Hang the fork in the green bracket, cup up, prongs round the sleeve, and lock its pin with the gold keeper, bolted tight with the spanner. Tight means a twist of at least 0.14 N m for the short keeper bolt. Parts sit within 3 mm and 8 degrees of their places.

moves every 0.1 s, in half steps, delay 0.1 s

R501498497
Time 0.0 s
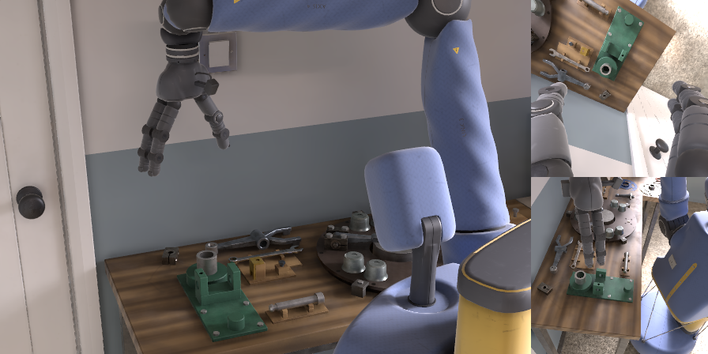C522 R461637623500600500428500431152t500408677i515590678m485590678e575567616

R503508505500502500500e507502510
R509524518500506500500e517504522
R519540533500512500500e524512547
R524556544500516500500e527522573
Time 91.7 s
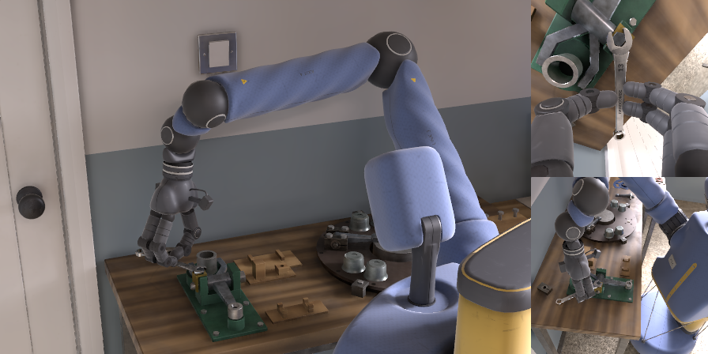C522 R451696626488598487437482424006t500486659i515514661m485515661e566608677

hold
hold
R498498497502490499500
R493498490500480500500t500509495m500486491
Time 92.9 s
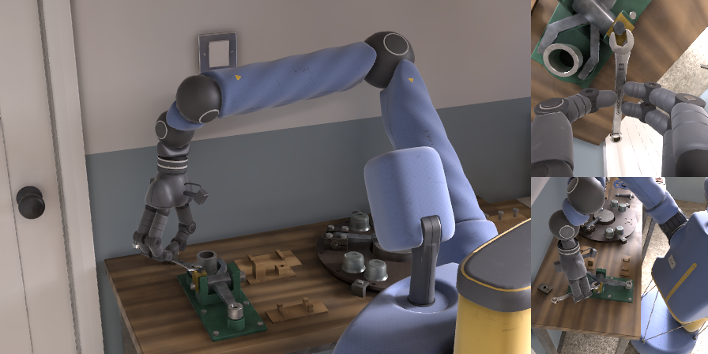C522 R448693627489598486445482419005t500485660i515513660m485513660e564606675

R581490549500454500500t500512493i500497500m500488494e574494513
R580494548500452500500e570494511
R580494548502452499500e567490503
R582496547502454499500t500513492i500498500m500486493e565490500
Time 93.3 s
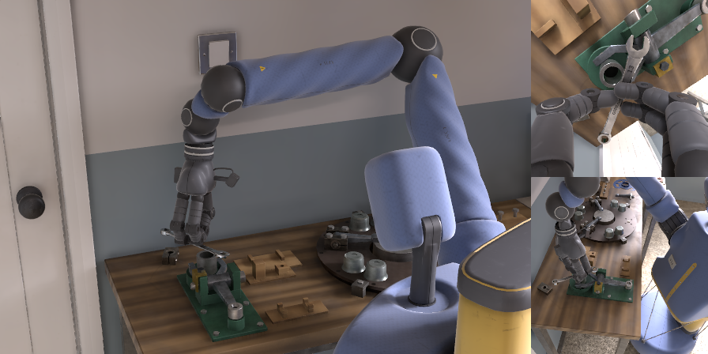C522 R464691637493598483474482405000t500487660i515502655m485513660e580604677

R580502545501456497500e561492498
R580512548501458497500e555496499
R573528545501462497500t500513491i500497499m500485492e550506507
R565542543503468498500e542514513
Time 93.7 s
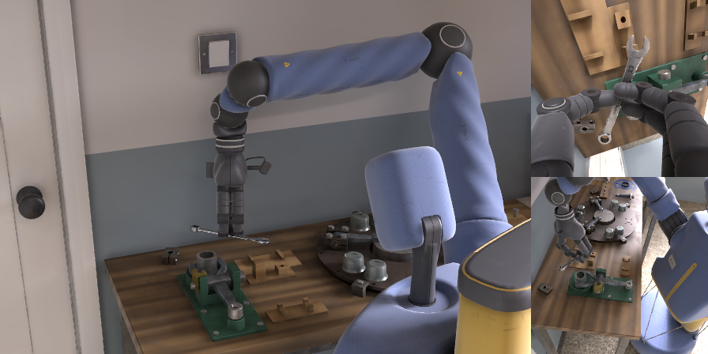C522 R482693648499598482507482402000t500487661i515502655m485513660e595603677

R556552537503476498500e536520517
R549552530502482499500e529522519
R537542523502486499500
R524528515502490499500
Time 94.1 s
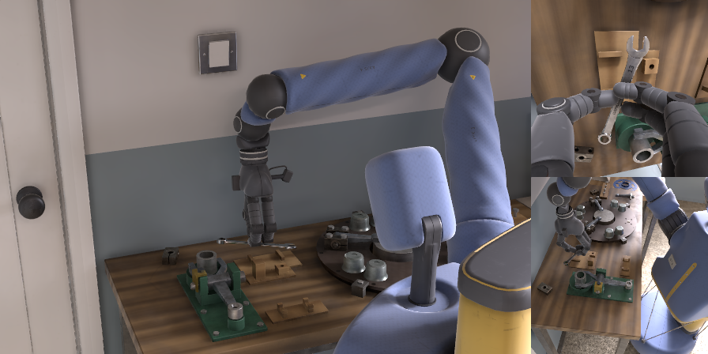C522 R496704657503598483527483405000t500487661i515501656m485513660e604607681

R513514506
hold
Rt500514490m500485493
hold
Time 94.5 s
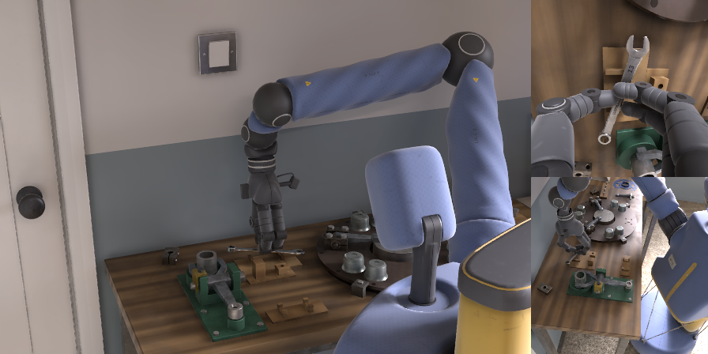C522 R499708660504599484531483406000t500487661i515501656m485513660e606609682

hold
hold
hold
R501496497
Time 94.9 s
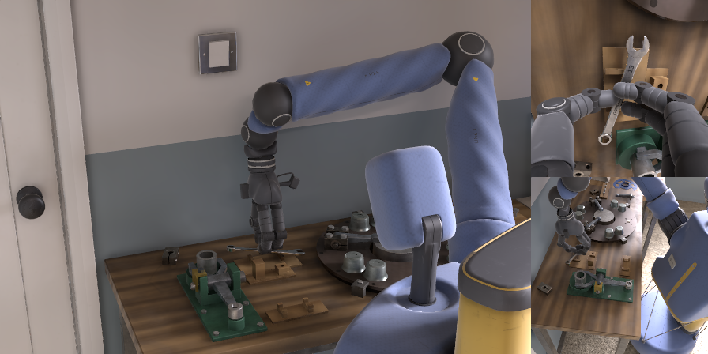C522 R499708660504599484531483406000t500488661i515501656m485513661e606609682

hold
hold
R499498498505488497500
R499500498510476493500
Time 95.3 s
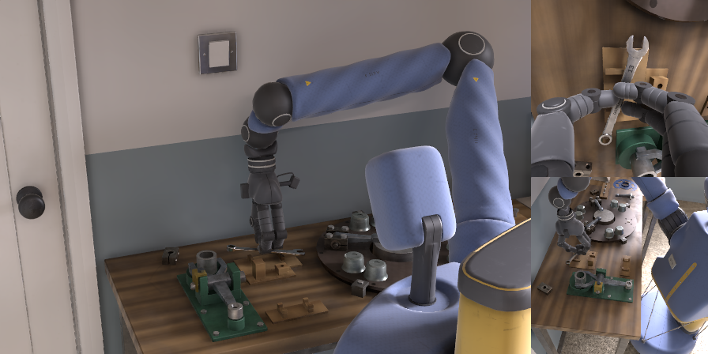C522 R499708660505599484532484407000t500488661i515501656m485514661e604608681

R496502498511474491500
R497502499511474491500
R499504498510474493500e464472471
R499504498508476494500e470464462
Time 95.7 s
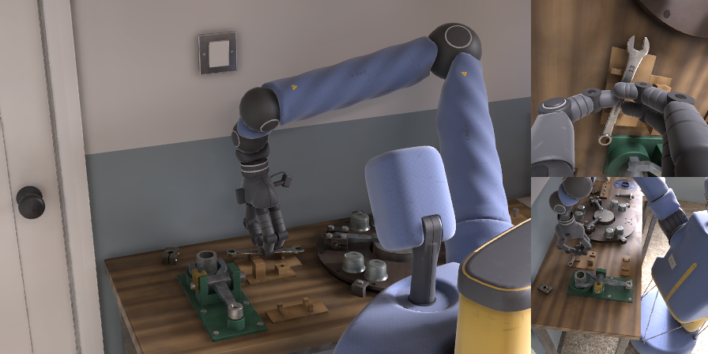C522 R499709660513599493547487413000t500488660i515501656m485514661e597603677

R499504498507486496500e479468466
R501504497e492482481
Re501494494
hold
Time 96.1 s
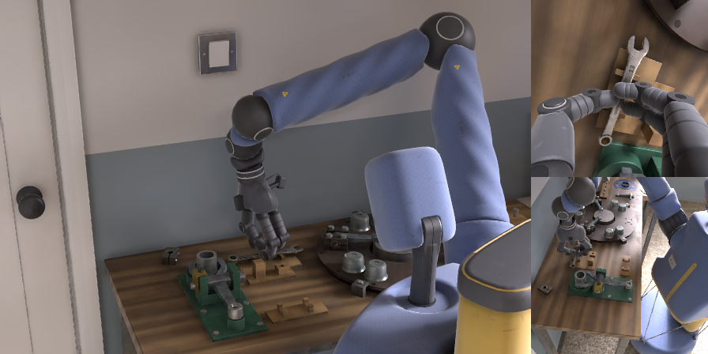C522 R499711661516599498556489418000t500488660i515501656m485514662e593596670

hold
R498498497t500510494i500497499m500482490
hold
hold
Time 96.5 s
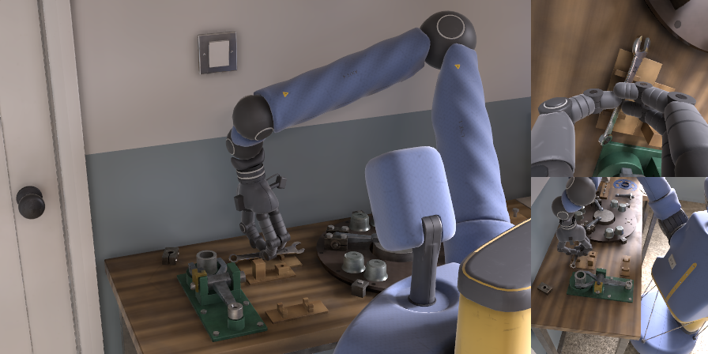C522 R499711661516599499556489418000t500491658i515502656m485514663e592596670

Rt500481511i500499500m500501500
Rt500482510
Rt500481510i500500499
R501498497t500480506m500501500
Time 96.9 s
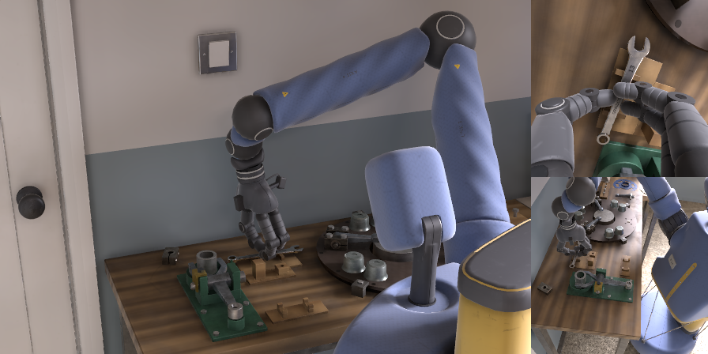C522 R499711661516599498556489418005t500480665i515501656m485513663e592596670

Rt500478506i500501500
Rt500478506
Rt500477504
Rt500477503
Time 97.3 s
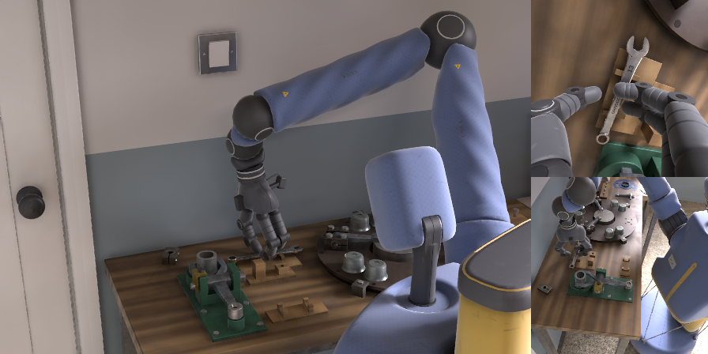C522 R499711660516599499556490418025t500460671i515502655m485514663e593596669

Rt500477502
Rt500477500
Rt500477499
Rt500477498
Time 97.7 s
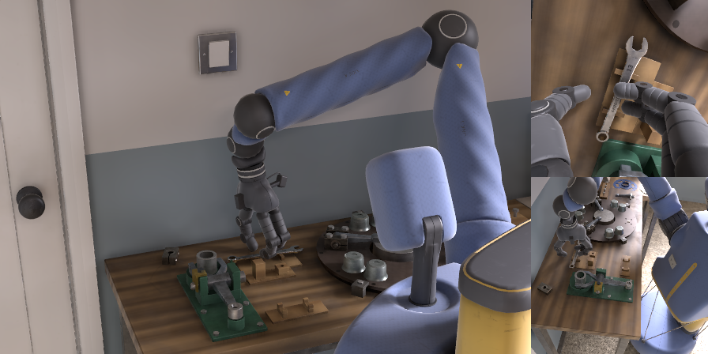C522 R499710660515599500556491418045t500441673i515502655m485514663e593595669

R500506500t500506498i500519504m500512497
R500496500t500538484i500526504m500518497
R501482497t500542487i500538517m500527511
R501462494t500513504i500527516m500520514
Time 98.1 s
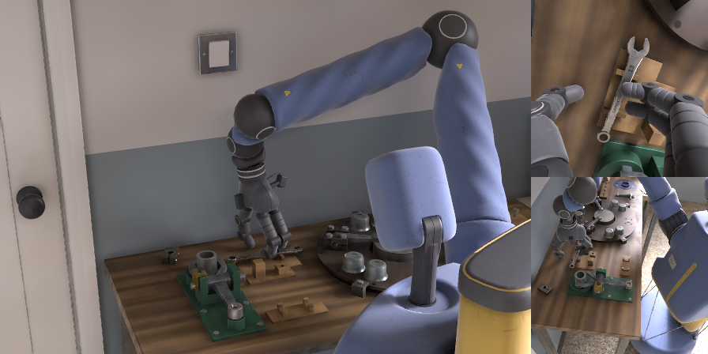C522 R499710661515599500556491418051t500445669i515515659m485522661e593595669

R501448494t500491513i500516512
R504436488t500486513i500508506m500506506e512472468
R506428479t500490506i500504503e515468461
R509426470t500497502e516470463
